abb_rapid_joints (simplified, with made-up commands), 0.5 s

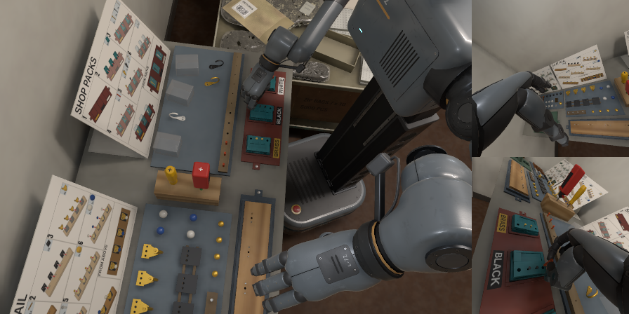R joints -36 38 -32 124 4 -31 11, 311 -175 44, 6 5 -100, 87 48 8, 0, tips 17 36 107, 25 54 108, 6 44 68, -13 41 60. L joints 21 87 14 124 84 -91 39, 500 348 557, 0 0 -100, -100 0 0, 96, tips 17 13 122, 29 -106 123, 6 -107 125, -18 -107 121. Torso joints 813. Base. Camera 628 347 1097, -17 -32 -93, -94 34 6
T_ROB_R: MoveAbsJ [-36.0,38.5,-32.0,123.8,3.8,-31.3,11.1], v10, fine, tool0;
T_ROB_R: g_MoveTo 0.0;
T_ROB_R: Set_thumb [17.4,36.3,107.1];
T_ROB_R: Set_index [24.6,53.8,108.4];
T_ROB_R: Set_middle [5.6,43.6,67.5];
T_ROB_R: Set_ring [-13.4,41.4,60.1];
T_ROB_L: MoveAbsJ [21.1,87.1,13.5,124.0,83.6,-90.5,38.8], v10, fine, tool0;
T_ROB_L: g_MoveTo 96.0;
T_ROB_L: Set_thumb [16.9,12.6,122.0];
T_ROB_L: Set_index [29.1,-106.0,123.5];
T_ROB_L: Set_middle [5.6,-106.9,124.6];
T_ROB_L: Set_ring [-18.0,-107.0,121.0];
Set_torso [813.2];
Set_base [0.0,0.0,0.0];

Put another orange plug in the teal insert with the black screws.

T_ROB_R: MoveAbsJ [-35.4,38.2,-32.1,121.8,4.2,-30.0,10.8], v30, fine, tool0;
T_ROB_R: Set_thumb [17.9,38.5,106.3];
T_ROB_R: Set_index [24.6,51.7,107.4];
T_ROB_R: Set_ring [-13.2,41.2,60.4];
T_ROB_L: MoveAbsJ [21.0,87.0,13.6,124.0,83.6,-90.5,38.8], v10, fine, tool0;
Set_base [0.0,-0.1,0.0];
